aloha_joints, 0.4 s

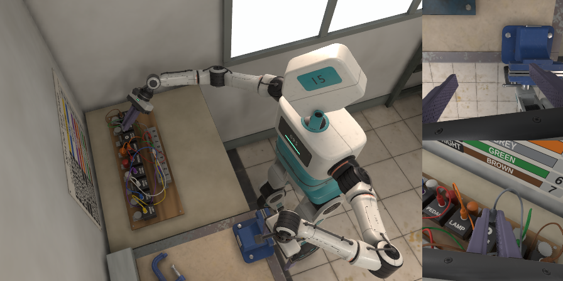R joints 58 57 -41 47 96 -52 -44, 686 -550 131, 75 20 -62, 27 -96 0, 12. L joints 125 61 -101 107 112 -103 48, 399 300 281, 0 0 -100, 0 -100 0, 128. Torso joints 394. Base. Camera 742 540 1576, -22 -48 -85, -89 45 -2
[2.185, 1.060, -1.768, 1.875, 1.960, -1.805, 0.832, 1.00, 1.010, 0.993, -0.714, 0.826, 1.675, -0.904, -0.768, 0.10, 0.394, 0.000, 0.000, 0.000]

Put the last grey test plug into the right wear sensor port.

[2.185, 1.060, -1.768, 1.875, 1.959, -1.805, 0.832, 1.00, 0.934, 0.950, -0.681, 0.768, 1.710, -0.842, -0.861, 0.00, 0.394, 0.000, 0.000, 0.000]
